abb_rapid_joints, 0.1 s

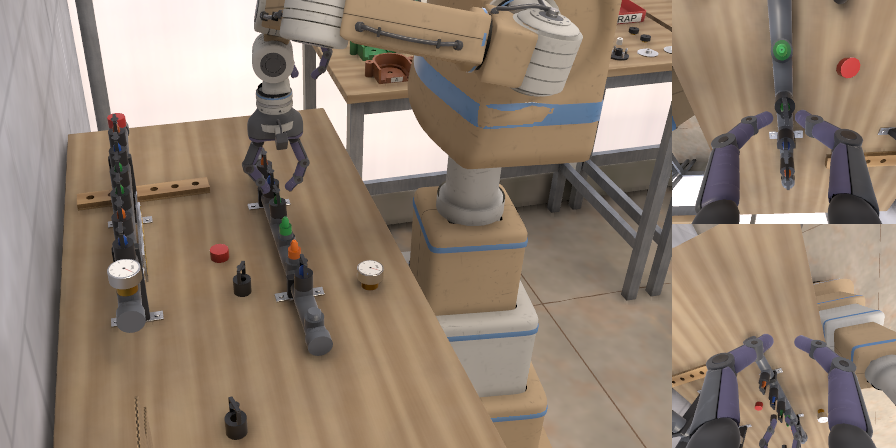R joints 120 43 -114 135 -73 13 14, 291 -270 181, 0 0 -100, -97 25 1, 24, tips 0 -21 146, 0 20 147. L joints 102 -5 -112 86 -67 13 9, 365 40 108, 0 0 -100, 99 13 0, 25, tips 0 21 146, 0 -21 147. Torso joints 569. Base. Camera 409 1249 840, -10 -82 -56, -99 12 1
T_ROB_R: MoveAbsJ [120.3,42.5,-113.6,134.8,-72.8,13.4,14.0], vmax, fine, tool0;
T_ROB_R: g_MoveTo 24.3;
T_ROB_R: Set_thumb [0.0,-20.7,146.0];
T_ROB_R: Set_index [0.0,20.2,146.6];
T_ROB_L: MoveAbsJ [102.3,-5.4,-112.2,86.1,-67.5,13.0,9.0], vmax, fine, tool0;
T_ROB_L: g_MoveTo 25.5;
T_ROB_L: Set_thumb [0.0,21.4,145.9];
T_ROB_L: Set_index [0.0,-20.7,146.6];
Set_torso [568.5];
Set_base [0.0,0.0,0.0];

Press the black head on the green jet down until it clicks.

T_ROB_R: Set_thumb [0.0,-21.3,146.3];
T_ROB_R: Set_index [0.0,19.9,146.9];
T_ROB_L: MoveAbsJ [102.7,-5.4,-112.0,86.1,-67.7,13.3,9.0], vmax, fine, tool0;
T_ROB_L: g_MoveTo 25.1;
T_ROB_L: Set_thumb [0.0,21.0,145.8];
